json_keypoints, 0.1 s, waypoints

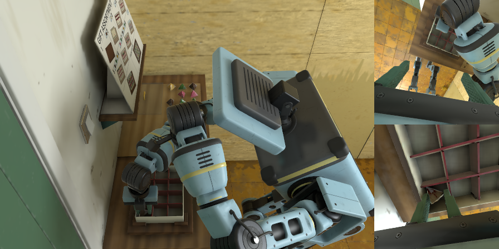R 594 85 67, 0 -1 -100, -100 6 0, 30. L 452 112 370, 3 -16 -99, 11 -98 16, 110. Camera 473 723 1150, -4 -69 -72, -100 7 -1
{"right": {"points": [594.3, 85.8, 186.7, 618.9, 83.5, 66.6, 568.9, 86.7, 66.8]}, "left": {"points": [447.8, 131.1, 488.5, 458.9, 48.3, 380.6, 444.4, 175.8, 359.6]}}

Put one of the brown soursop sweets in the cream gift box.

{"right": {"points": [594.4, 86.4, 179.7, 616.4, 84.1, 59.6, 571.2, 86.9, 59.8]}, "left": {"points": [447.2, 130.8, 489.8, 458.5, 47.9, 382.0, 444.0, 175.4, 360.9]}}
